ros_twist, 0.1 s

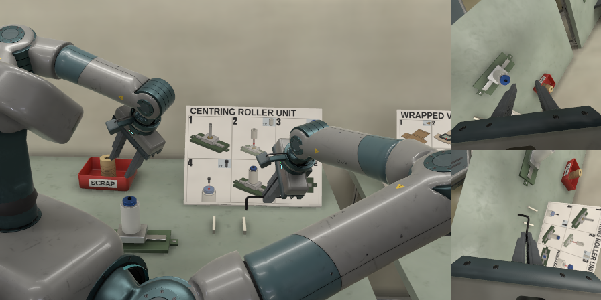R 661 -115 1006, 33 46 -82, 65 52 55, 4. L 537 232 1050, 16 54 -83, 9 83 56, 50. Base. Camera -300 -517 1625, 79 43 -43, 49 -87 3

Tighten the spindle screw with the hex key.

right_twist: {linear: {x: -0.058, y: 0.238, z: 0.009}, angular: {x: 0.21, y: -0.18, z: 0.31}}
right_gripper: {position: 0.000}
left_twist: {linear: {x: -0.027, y: 0.050, z: 0.033}, angular: {x: -0.30, y: -0.30, z: 2.01}}
left_gripper: {position: 0.050}
cmd_vel: {linear: {x: 0.000, y: 0.000}, angular: {z: 0.00}}
